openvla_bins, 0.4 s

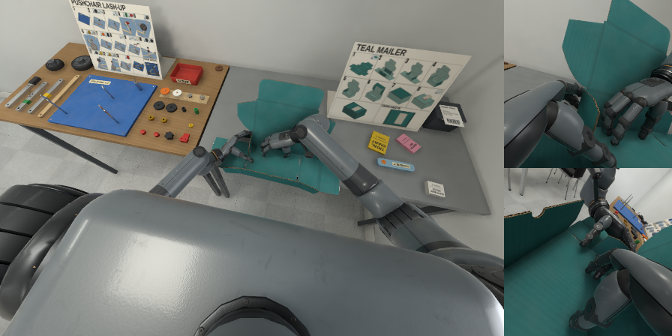R 103 -60 728, 0 41 91, -99 -16 7, 74, tips 18 4 124, 28 95 125, 6 95 124, -16 91 121. L -3 -86 724, 89 16 42, -12 99 -12, 96, tips 26 9 123, 30 -113 119, 6 -103 125, -18 -106 122. Base. Head 12 66. Camera 1456, 0 -42 -91

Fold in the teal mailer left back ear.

128 128 128 128 128 128 220 128 128 128 128 129 128 128 128 128 128 128 128 128 134 139 137 131 129 230 128 128 128 127 130 129 128 128 128 128 128 128 128 128 128 128 128
